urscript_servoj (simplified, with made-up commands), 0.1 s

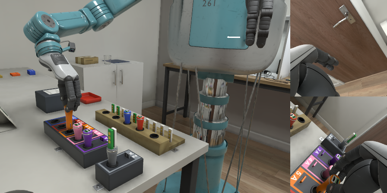R joints 42 43 -39 64 90 -65 -70, 514 -325 119, 1 1 -100, 41 91 2, 13, tips 16 33 124, 25 61 125, 6 62 125. L joints 72 31 -72 121 39 -98 77, 464 92 310, 0 0 -100, -100 0 0, 96, tips 15 12 123, 21 -106 124, 4 -106 125. Torso joints 360. Base. Camera 947 70 313, -89 -36 -28, -39 92 4
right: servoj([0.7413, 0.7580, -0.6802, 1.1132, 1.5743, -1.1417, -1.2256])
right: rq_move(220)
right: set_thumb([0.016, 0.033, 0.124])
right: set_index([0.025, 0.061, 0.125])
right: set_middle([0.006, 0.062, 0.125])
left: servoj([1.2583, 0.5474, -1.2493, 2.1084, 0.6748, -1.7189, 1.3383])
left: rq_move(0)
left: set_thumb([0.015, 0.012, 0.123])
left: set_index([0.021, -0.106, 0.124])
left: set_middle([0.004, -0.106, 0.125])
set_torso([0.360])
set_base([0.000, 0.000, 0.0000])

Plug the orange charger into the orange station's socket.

right: servoj([0.7383, 0.7538, -0.6704, 1.0940, 1.5925, -1.1455, -1.2387])
right: rq_move(255)
right: set_thumb([0.020, 0.065, 0.109])
right: set_index([0.021, 0.043, 0.118])
right: set_middle([0.005, 0.046, 0.117])
